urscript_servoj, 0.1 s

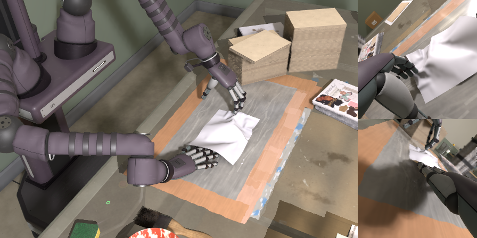R joints 47 84 69 79 -53 46 -60, 695 -143 757, 8 25 -97, 29 92 26, 31, tips 61 118 83, 27 159 109, 4 171 116, -18 161 111, -41 133 100. L joints -33 52 -39 108 -67 -8 75, 674 153 845, -9 1 -100, -99 4 9, 112, tips 15 22 138, 21 -105 140, 4 -105 140, -12 -106 136, -27 -104 122. Torso joints 529. Camera 1140 -850 1748, -40 63 -66, 87 49 -6
servoj([0.8129, 1.4615, 1.2065, 1.3754, -0.9267, 0.8022, -1.0555]) # right
rq_move(185) # right
set_thumb([0.061, 0.118, 0.083]) # right
set_index([0.027, 0.159, 0.109]) # right
set_middle([0.004, 0.171, 0.116]) # right
set_ring([-0.018, 0.161, 0.111]) # right
set_little([-0.041, 0.133, 0.100]) # right
servoj([-0.5781, 0.9152, -0.6884, 1.8868, -1.1747, -0.1329, 1.3140]) # left
rq_move(6) # left
set_thumb([0.015, 0.022, 0.138]) # left
set_index([0.021, -0.105, 0.140]) # left
set_middle([0.004, -0.105, 0.140]) # left
set_ring([-0.012, -0.106, 0.136]) # left
set_little([-0.027, -0.104, 0.122]) # left
set_torso([0.529])

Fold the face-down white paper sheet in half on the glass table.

servoj([0.8120, 1.4623, 1.2066, 1.3738, -0.9269, 0.8025, -1.0561]) # right
set_index([0.028, 0.159, 0.110]) # right
set_ring([-0.018, 0.162, 0.111]) # right
set_little([-0.042, 0.136, 0.096]) # right
servoj([-0.6549, 0.9956, -0.7938, 1.9305, -1.0315, -0.2342, 1.2519]) # left
rq_move(4) # left
set_index([0.021, -0.104, 0.140]) # left
set_little([-0.028, -0.108, 0.119]) # left
